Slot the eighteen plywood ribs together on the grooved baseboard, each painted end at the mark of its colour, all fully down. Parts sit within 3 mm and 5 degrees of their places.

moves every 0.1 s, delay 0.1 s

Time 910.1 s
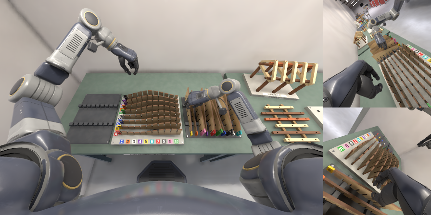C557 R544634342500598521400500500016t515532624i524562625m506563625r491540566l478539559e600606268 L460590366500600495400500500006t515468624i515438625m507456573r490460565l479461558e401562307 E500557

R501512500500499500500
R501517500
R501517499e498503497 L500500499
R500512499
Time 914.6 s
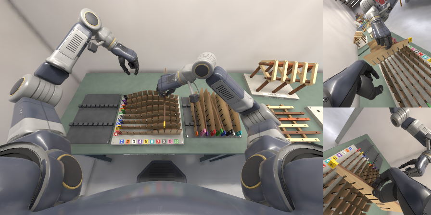C557 R497603340496596528400496500001t515539624i524555625m506555626r490542556l478542551e586588303 L460590366500600495400500500010t515471624i515436625m507456574r490460566l478461559e401562307 E500557

R450500496e464492523
R460503496e471495516
R473505497
R488503498
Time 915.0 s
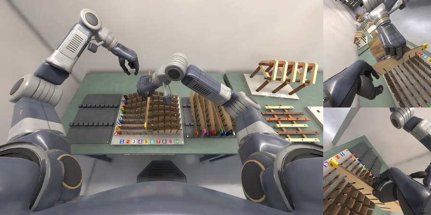C557 R479603339496596528400496500001t515539624i524555625m506555626r490542556l478542551e576585310 L460590366500600495400500500010t515471624i515436625m507456574r490460566l478461559e402562307 E500557

hold
hold
hold
Rt502519492i497489496m500489494r500501500
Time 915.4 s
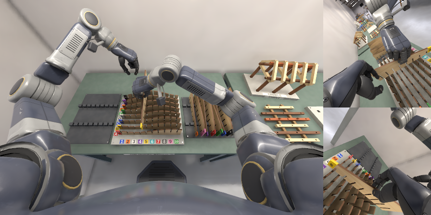C557 R475604339496596528400496500001t515539624i524555625m506555626r490542556l478542551e573585311 L460590366500600495400500500010t515471624i515436625m507456574r490460566l478461559e401562307 E500557

hold
hold
R502505498499498501500 L513499499499500500500
R503510498498497501500 L527500499
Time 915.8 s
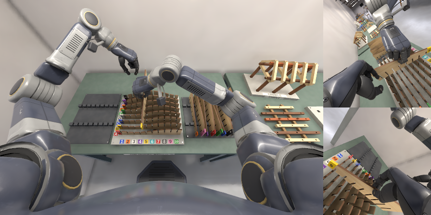C557 R475604339495596528400495500001t515539624i523555625m507555626r490543556l478542551e573586311 L461590366500600495400500500010t515471624i515436625m507456574r490460566l478461559e403562307 E500557

R503507499 L536502499e516498511
R502502499500499500500 L537505499e516499510
L524510498t500495499i500504499m500500499
L509516498t500497500i500502500m499500500
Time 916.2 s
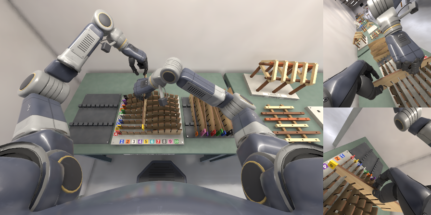C557 R476607338494596526400495497001t515539624i523555625m507555626r490543556l478542551e573587310 L473591366500600494400500500010t515471624i515436625m507456574r490460566l478461559e407561311 E500557

L501519498t500496499i500502499
L499517498t501491498i501508498m500500498r500500498l501500498
L499510499t501500500i500501500m501500500r499500500l501500500
L501503499t501495499i501505499m500500499r500500499l500500499
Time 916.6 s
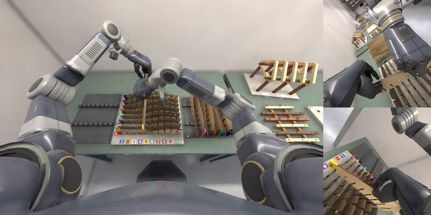C557 R476607338494596526400495497001t515539624i523555625m507555626r490543556l478542551e574587310 L476599366500600494400500500002t515466623i516440624m506456574r490460565l478461559e408566311 E500557

Lt499505502i499496502m500500502r500500501l500500501
Lt499500500i500499500m500500501
Lt499502501i499498501m500500501r500500501
Lt500497501i500503501
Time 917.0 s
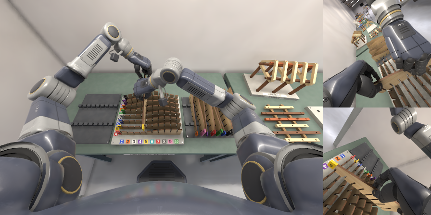C557 R476607338494596526400495497001t515539624i523555625m507555626r490543556l478542551e574587310 L476600366500600494400500500002t515465624i516440625m506457574r490460565l479461559e408567310 E500557

Ri499490496 Li500502501
Lt500496500i501504500
Lt500494500i501506500
hold
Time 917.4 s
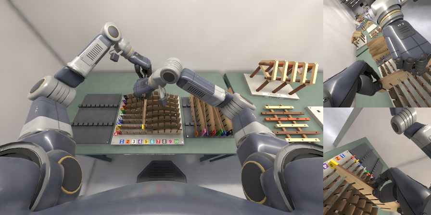C557 R476607338494596526400495497001t515539624i524555625m507555625r490543556l478542551e574587310 L476600366500600494400500500000t515463625i516442626m506457574r490460566l479461559e408567310 E500557

Lt500497499i500504499
Lt501489495i502511495m500500498r500500498l500500499
Lt502482492i503517492m500500497r500500497l500500497
Lt502479491i503519491m500500497l501500497
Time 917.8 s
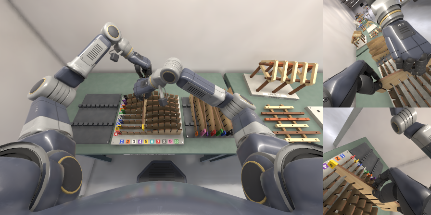C557 R476607338494596526400495497001t515539624i524555625m507555625r490543556l478542551e574587310 L476600366500600494400500500000t515462625i516445626m506456574r490460566l479461559e408567310 E500557

Lm500500497r500500497
Li501519491m500500497r500500497l501499498
Lt500480492i493519491m500500497l501500498
Lt501480492m500500497r500500497l500500498
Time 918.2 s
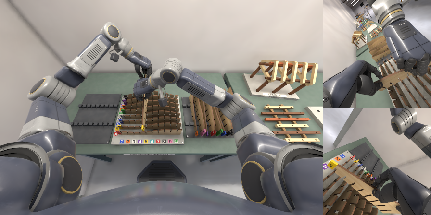C557 R476607338494596527400495497001t515539624i524555625m507555626r490543556l478542551e574587310 L476600366500600494400500500000t515461624i521445626m506456569r490460561l479460555e408567310 E500557

Lt505480492i501519492m500500497l500500498
hold
Lt505480492i499519491m500500497r500499498l500499498
Lt502480492i494520490m500500497
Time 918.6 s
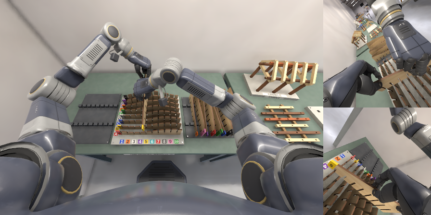C557 R476607338494596526400495497001t515539624i524555625m507555626r490543556l478542551e574587310 L476600366500600495400500500000t517461624i526446626m506456566r490460559l479460553e408567310 E500557

hold
Lt505480492i503518492m500499498r499499498l500499499
hold
Li499519491l500499499
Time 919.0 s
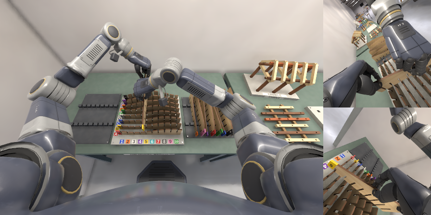C557 R476607338494596526400495497001t516539624i524555625m507555626r490543556l478542551e574587310 L476600366500600495400500500000t518461624i525446626m506456563r490459557l478459552e408567310 E500557

R501500500500500501500 L500501498499500501500i493520490r500498499
R502501500499499502500 L500503498499499502500
R501505499 L500507499t506479492i503517493
R501511499 L501512499
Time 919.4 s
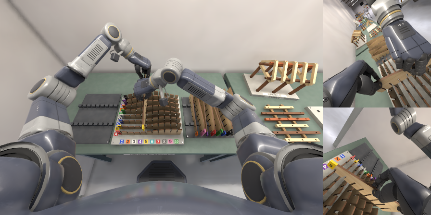C557 R476608338492596525400493496001t515539624i524555625m507555626r490543556l478542551e574589309 L475601366499600494400499499000t516461624i516446625m506455562r490457556l478458551e408567310 E500557

R500516498 L500516499499500500500
R500516499 L500517498t504481492i499520490e502505500
R501516500 L500518498
R501516500 L500519498
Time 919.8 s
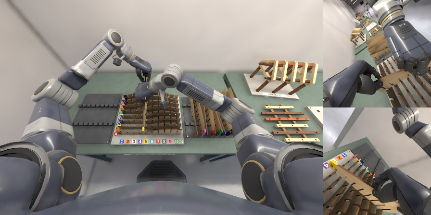C557 R476615338492596525400493496001t516539624i524555625m507555625r490543556l478542551e575593306 L476607367499600493400499499000t518460624i520445626m506455562r490457556l478458551e409570310 E500557

R501516499 L500519498i501519492
R500516499 L500518499
R500512499 L500514499
R500505499 L500507499t506480491i503517492
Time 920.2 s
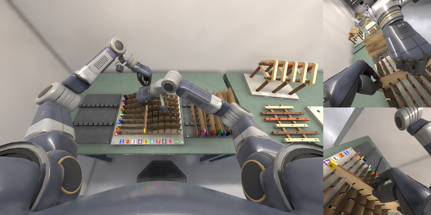C557 R476622338492596525400493496001t515539624i524555625m507555625r490543556l478542551e575597304 L475615366499600493400499499000t516461624i516445625m506455562r490457556l478458551e409574309 E500557

hold
hold
hold
R500500498 L500501499
R500502498 L500503499501500501500
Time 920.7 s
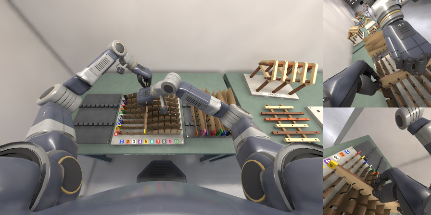C557 R476623338492596525400493496001t515539624i524555625m507555626r490543556l478542551e575597303 L475616366499600493400499499000t516460624i516445625m506455562r490457556l478458551e409574309 E500557

R500504497 L500505499
R500505498 L501506499
R500505498 L501506499
R500505498e501500500 L500506499
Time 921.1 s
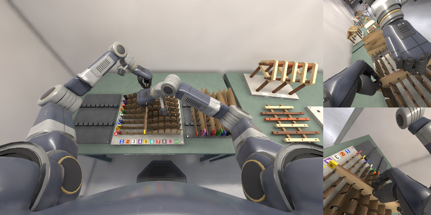C557 R476625338492596525400493496001t515539624i524555625m507555625r490543556l478542551e575598303 L475618366498600493400498499000t516460624i516445625m506455562r490457556l478458551e409575309 E500557

R500505499e502500500 L500507500
R501504499 L501506500
R501504499 L501506500
R500505498 L500505499
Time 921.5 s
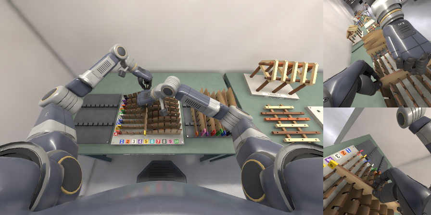C557 R476627338492596525400493496001t515539624i524555625m507555625r490543556l478542551e575598302 L475620366498600493400498499000t517460624i517445625m506455562r490457556l478458551e409576308 E500557

R500505498 L500505499t504481493i503518493
R500505498 L500505499
R500505499 L500506499
R500505499 L501506499t503481492i501520491e501500500
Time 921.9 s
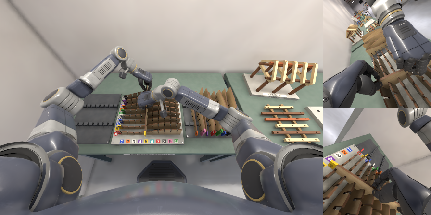C557 R475629338492596525400493496001t515539624i524555625m507555625r490543556l478542551e575599301 L475623367498600493400498499000t518460624i519445626m506455562r490457556l478458551e410577308 E500557

R500504499 L501506499e502500501
R500504499 L500506499e502502500
R500505498 L500505499i502518492e502502500
hold
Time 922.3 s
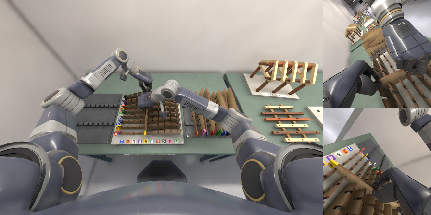C557 R475632338492596525400493496001t515539624i524555625m507554625r490543556l478542551e575600301 L475625366498600493400498499000t516460624i517445625m506455562r490457556l478458551e410578308 E500557

Rt502519493 L500501499
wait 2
Rt501512496i498494497m499493496
Rt500502500i500499500m500499500
Rt500499500i500501500m500501500
Rt500498500i500503500m500503500
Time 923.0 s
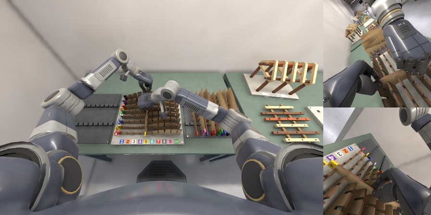C557 R475632338492596525400493496003t515537625i524555625m507555626r490543556l478542551e575601300 L475626366498600493400498499000t516460624i517445625m506455562r490457556l478458551e410578308 E500557

Rt500497499i500504499m500504499
Rt500496499i500505500m500505500r500499501l500499501
Rr500499504l500500503
Rl501498505
